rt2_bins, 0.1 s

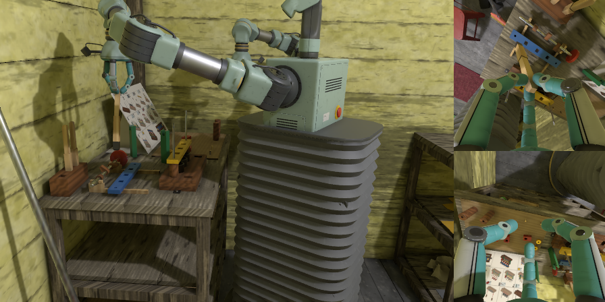R 428 -240 1061, 0 0 -100, -23 97 0, 42, tips 0 -29 146, 26 15 146, -25 15 147. L 508 365 1094, 1 2 -100, 99 10 1, 10, tips 0 14 146, 9 -5 145, -12 -7 146. Base. Camera -449 1154 1253, 54 -80 -29, -82 -56 3

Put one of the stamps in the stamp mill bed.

0 128 128 128 128 128 128 179 128 128 128 128 128 128 128 128 128 118 114 129 123 133 91 255 128 128 128 129 128 129 127 129 129 128 128 128
